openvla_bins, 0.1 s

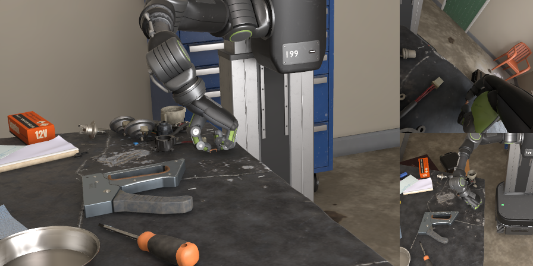R 29 39 1319, -8 96 26, 97 2 22, 4, tips 18 35 97, 22 61 96, 7 50 68, -12 46 61, -26 44 56. Camera 429, -5 -95 -30

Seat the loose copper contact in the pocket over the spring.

128 127 128 128 132 129 5 128 128 128 128 128 128 128 128 128 128 128 128 128 128 128
